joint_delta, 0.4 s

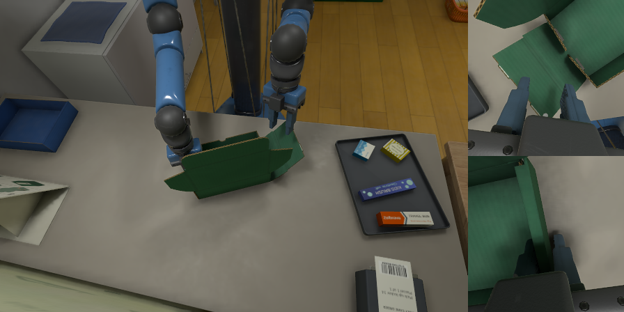R joints -14 25 61 0 -79 -5, 598 -87 31, 13 4 -99, 33 -94 1, 21. L joints -7 4 112 -2 -102 -23, 500 176 156, 26 1 -97, -47 -87 -14, 40. Torso joints 757. Base. Camera 911 143 719, -47 -14 -87, -11 99 -9

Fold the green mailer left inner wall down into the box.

R500501495500506500490 L549482515523505621500 B500500500
